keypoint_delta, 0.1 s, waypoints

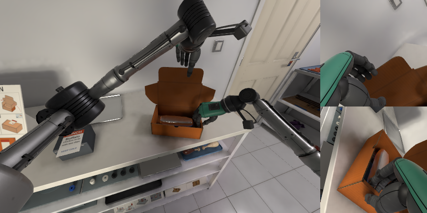R 188 398 391, -7 96 27, -99 -11 12, 4, tips 16 36 124, 23 54 126, 3 55 125, -13 56 121, -28 51 109. L 109 151 442, 5 94 33, -14 33 -93, 44, tips 15 -17 125, 21 -76 125, 4 -76 125, -12 -77 122, -27 -79 109. Base. Head 9 33. Camera 1370, -1 60 80, 100 1 0

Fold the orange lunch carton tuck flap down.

R500505502496500499505501498t503531485i496481491m501492496r500497499l500500500 L502499521499502496501499504t500500500m500500499r500500500l500500500 B500500501 E501500
